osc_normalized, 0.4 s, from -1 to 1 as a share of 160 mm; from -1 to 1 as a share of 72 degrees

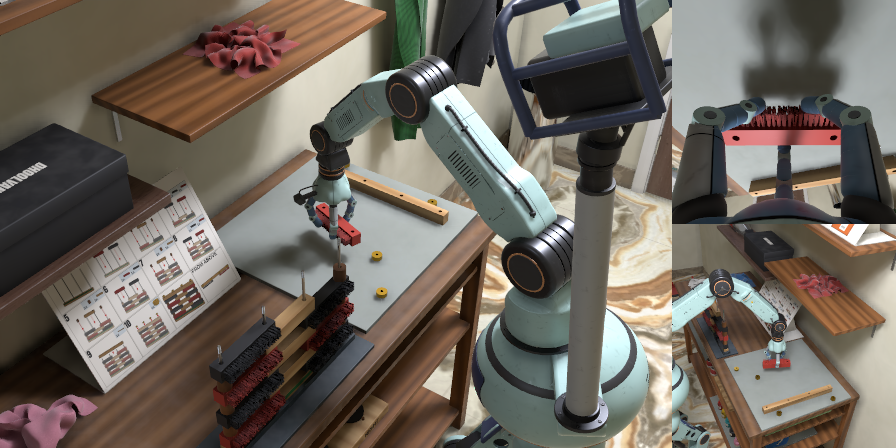R 421 -358 79, 1 0 -100, 24 -97 0, 52, tips 0 -32 146, 28 14 145, -33 19 146. Base. Camera 183 1177 1289, 12 -78 -61, -99 -14 -1

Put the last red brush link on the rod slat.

[0.000, 0.415, 0.459, -0.004, -0.001, 0.291, 0.48, 0.000, 0.000, 0.000, 0.000, 0.000, 0.000, 0.000, 0.000, 0.000, 0.000, 0.000, 0.000]
